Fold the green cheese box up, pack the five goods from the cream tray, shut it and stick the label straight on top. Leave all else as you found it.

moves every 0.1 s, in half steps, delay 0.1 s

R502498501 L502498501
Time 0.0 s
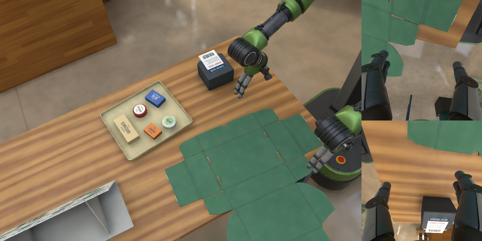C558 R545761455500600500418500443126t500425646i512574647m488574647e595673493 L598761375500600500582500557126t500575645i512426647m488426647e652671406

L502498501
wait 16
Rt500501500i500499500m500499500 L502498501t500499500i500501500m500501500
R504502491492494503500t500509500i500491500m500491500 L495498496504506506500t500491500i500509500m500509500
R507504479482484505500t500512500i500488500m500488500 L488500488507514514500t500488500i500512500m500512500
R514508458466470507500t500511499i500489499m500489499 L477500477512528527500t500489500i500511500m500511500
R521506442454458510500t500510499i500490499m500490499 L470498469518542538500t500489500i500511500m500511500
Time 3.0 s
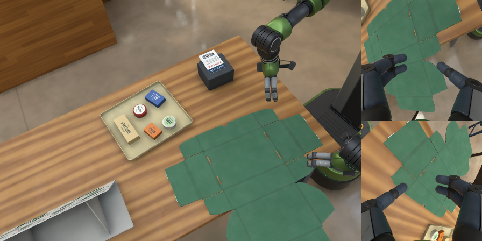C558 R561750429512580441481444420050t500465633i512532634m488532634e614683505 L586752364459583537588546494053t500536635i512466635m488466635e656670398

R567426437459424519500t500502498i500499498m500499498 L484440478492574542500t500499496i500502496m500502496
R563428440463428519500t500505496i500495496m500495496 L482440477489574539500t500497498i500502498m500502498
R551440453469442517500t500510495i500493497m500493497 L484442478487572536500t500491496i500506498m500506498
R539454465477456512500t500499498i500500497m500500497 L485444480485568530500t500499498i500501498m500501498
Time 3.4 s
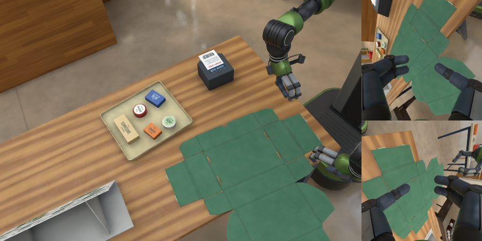C558 R572738419531568434519427434043t500470631i512530633m488530633e618684507 L584742360459575551565564459046t500532632i512468633m488468633e658670396

R523474482486476507500 L489452484487556525500t500500499i500501499m500501499
R512486492494488504500 L491462490488542517500t500503499i500499498m500499498
L495478496493524510500
hold
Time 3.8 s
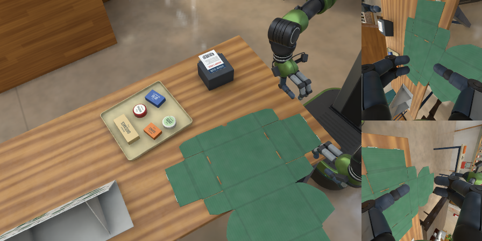C558 R576734415538565434532424444045t500469630i512530631m488530631e619684506 L582735357466574558540567437043t500531630i512470631m488470631e657669395

hold
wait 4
R503498503 L503496503
L504496506
hold
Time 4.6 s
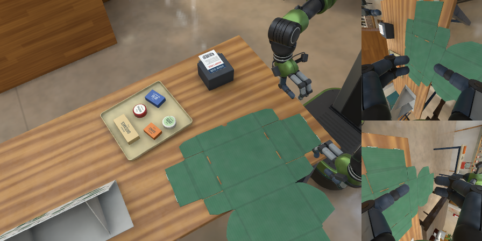C558 R576733415538565434532424444045t500468630i512531631m488531631e619684506 L581734357467574558537567436044t500531630i512470631m488470631e657669395

L503498503
R501498503
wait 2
B500499500
B499495501
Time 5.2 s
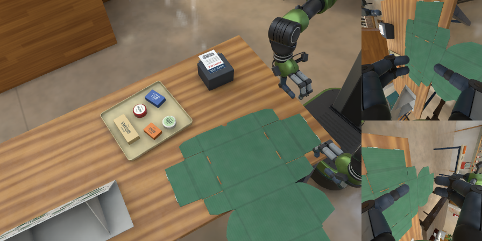C558 R576733415538565434532424444045t500468630i512531631m488531631e619685507 L582734357467574558537567436044t500531630i512470631m488470631e657669395

B498490503
B498485505
B497479506
B496474508
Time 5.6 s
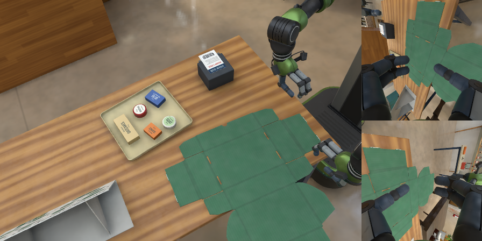C558 R575733417538565434533424444045t500468630i512531631m488531631e617685509 L581734359466574558537567436044t500531630i512470631m488470631e656669398

B495469509
B495464511
B495459512
B494455514
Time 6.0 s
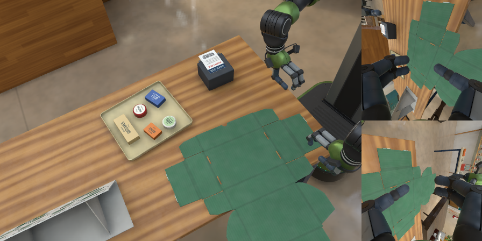C558 R571733427540565435534424445045t500468630i512531631m488531631e611685519 L579734369465574557539567437044t500531630i512470631m488470631e653669409

B493451514
B493447516
B493443517
B492440518
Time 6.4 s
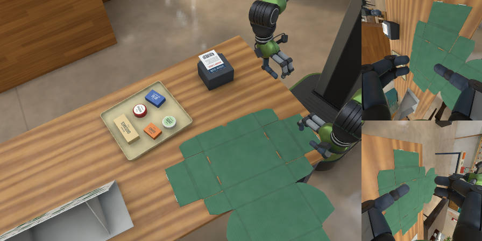C558 R565733440543565437536424446045t500468630i512531631m488531631e600685535 L574734383462574555542567439044t500531630i512470631m488470631e646669426

B491437519
B491434520
B491432520
B491430521
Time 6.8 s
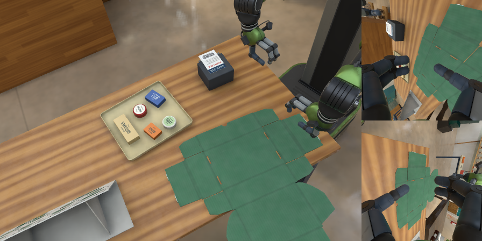C558 R555733457546565439539424449045t500468630i512531631m488531631e585685554 L568734401459574553545567441044t500531630i512470631m488470631e638669448

B490428521
B490426522
B490425522
B490425522
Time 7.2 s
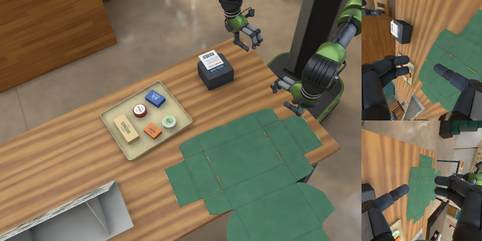C558 R543733476550565442542424451045t500468630i512531631m488531631e567685574 L560734421456574551549567444044t500531630i512470631m488470631e626669472

B490425522
B490425523
B491426523
B491427522
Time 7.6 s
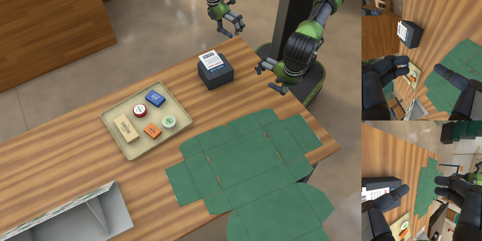C558 R529733496554565446545424454045t500468630i512531631m488531631e547685595 L549734441453574547552567448044t500531630i512470631m488470631e612669497

B491429521
B490430520
B491432520
B491435520
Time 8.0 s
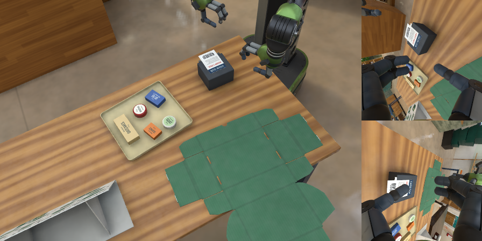C558 R514733513557564449548424457045t500468630i512531631m488531631e526685613 L538734460450574544556567451044t500531630i512470631m488470631e597669520

B492438519
B492441517
B492444516
B493448515
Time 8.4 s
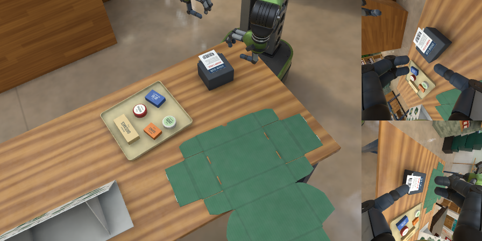C558 R500733528560564453550424460045t500468630i512531631m488531631e506685628 L527734476447574541558567454044t500531630i512470631m488470631e583669539

B493452515
B494457513
B494462512
B495466510
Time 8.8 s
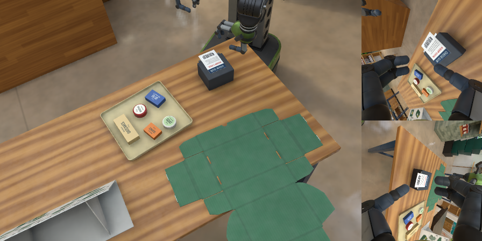C558 R489733539562564455552423462045t500468630i512531631m488531631e491685639 L518734488446574539560567457044t500531630i512470631m488470631e572669553

B496471509
B497476507
B497481506
B498486504
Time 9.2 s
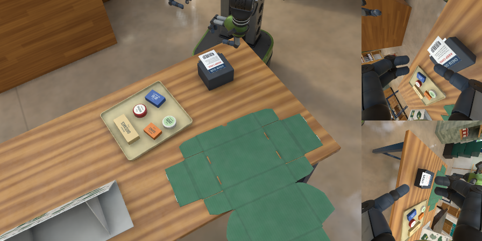C558 R482733545563564457553423464045t500468630i512531631m488531631e481685645 L513734495445574538561567458044t500531630i512470631m488470631e564669561

B499492502
hold
hold
hold
